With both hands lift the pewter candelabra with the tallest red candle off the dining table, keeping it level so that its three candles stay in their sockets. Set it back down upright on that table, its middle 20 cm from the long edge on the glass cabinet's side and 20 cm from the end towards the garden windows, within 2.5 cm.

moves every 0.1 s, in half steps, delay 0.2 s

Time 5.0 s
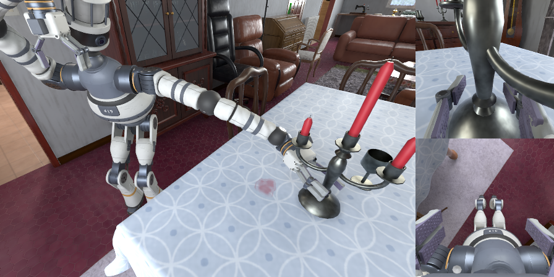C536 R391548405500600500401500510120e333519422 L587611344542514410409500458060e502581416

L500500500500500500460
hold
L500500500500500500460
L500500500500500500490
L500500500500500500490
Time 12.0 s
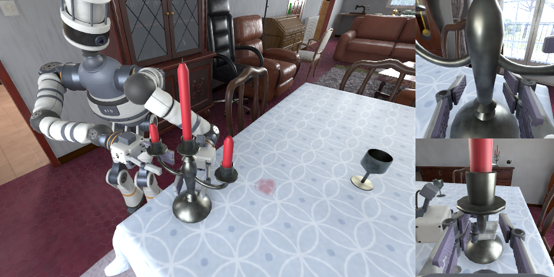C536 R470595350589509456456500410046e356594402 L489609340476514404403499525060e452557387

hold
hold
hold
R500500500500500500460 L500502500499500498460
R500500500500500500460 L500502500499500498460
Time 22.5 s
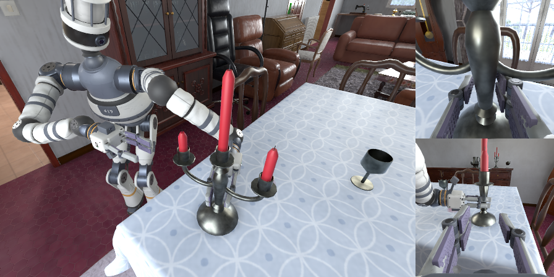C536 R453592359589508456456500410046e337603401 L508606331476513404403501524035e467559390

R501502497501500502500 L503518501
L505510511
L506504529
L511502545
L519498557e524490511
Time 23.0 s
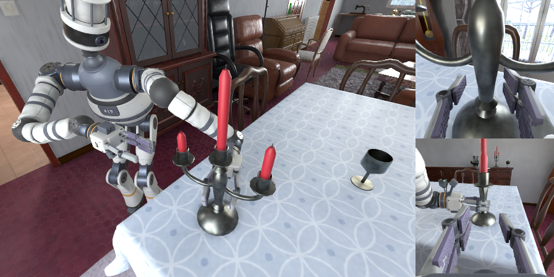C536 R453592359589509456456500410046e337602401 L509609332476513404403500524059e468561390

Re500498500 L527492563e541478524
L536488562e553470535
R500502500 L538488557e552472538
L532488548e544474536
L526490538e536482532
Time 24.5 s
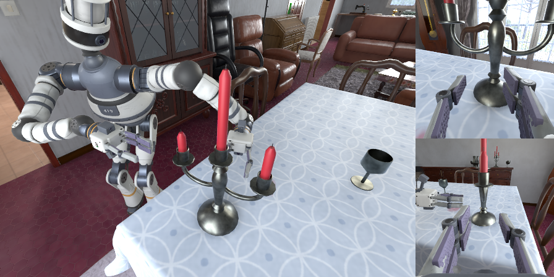C536 R453592359589509456456500410046e337602401 L521605356476514404403500524059e485552403

hold
hold
hold
hold
hold
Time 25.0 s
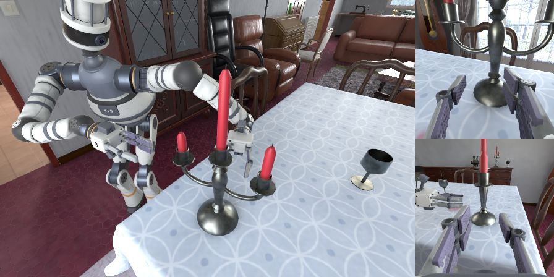C536 R453592359589509456456500410046e337602401 L521605356476514404403500524059e485552403

hold
hold
hold
hold
hold
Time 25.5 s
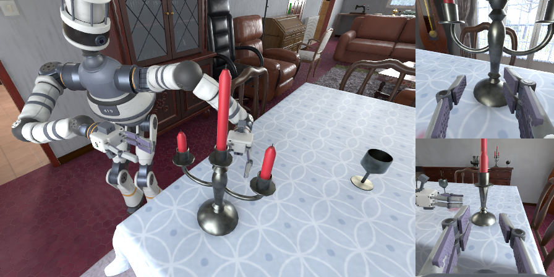C536 R453592359589509456456500410046e337602401 L521605356476514404403500524059e485552403

done
